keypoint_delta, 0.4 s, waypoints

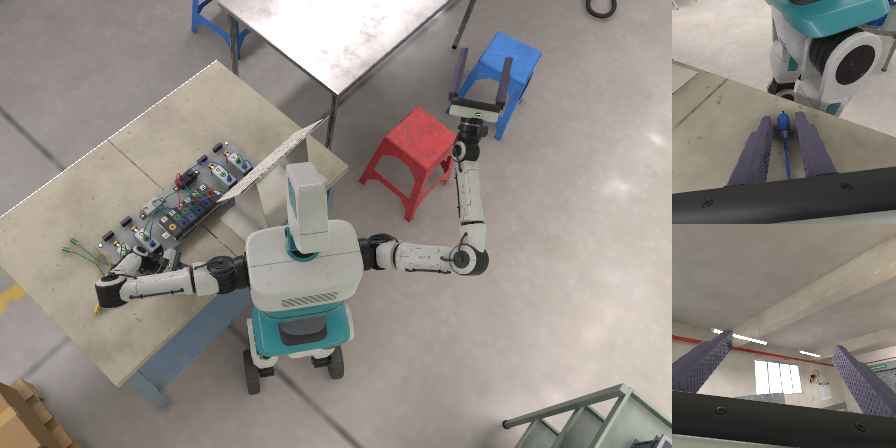R 525 1134 1066, 11 -63 77, 97 23 6, 128. L -272 1978 704, 83 55 -9, -11 0 -99, 30. Base. Camera 1995, 9 90 43, 99 -10 0

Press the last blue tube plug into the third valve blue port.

R500500500 L501502500501502528495502471
